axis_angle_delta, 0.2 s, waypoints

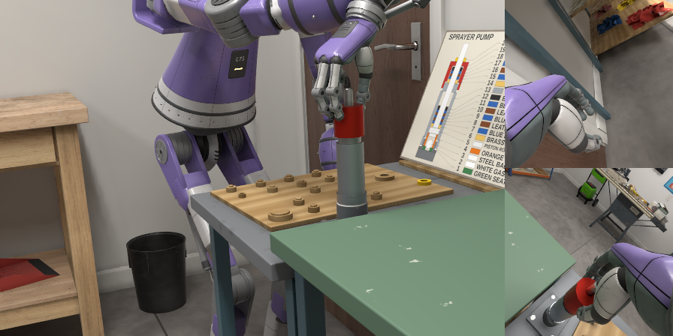R 648 -248 973, 0 0 -100, -4 -100 0, 39, tips 12 19 124, 24 73 125, 6 73 125, -10 42 56. L 197 277 435, 0 0 -100, -100 1 0, 34, tips 15 -22 124, 21 -72 125, 4 -71 126, -12 -72 122. Base. Camera 1365 -990 1121, -78 59 -22, 62 78 -7

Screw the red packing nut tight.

right position: 0.1 0.0 0.0; rotation: -0.04 0.08 -1.00 4.2; gripper: 2.5; thumb: 0.7 2.3 -0.5; index: -0.1 -1.0 -0.2; middle: 0.0 -1.0 -0.3; ring: 0.0 0.1 -0.1
left position: 0.0 0.0 0.0; gripper: 3.4; thumb: 0.0 0.0 0.0; index: 0.0 0.1 0.0; middle: 0.0 0.0 0.0; ring: 0.0 0.0 0.0
base: 0.0 0.0 0.0
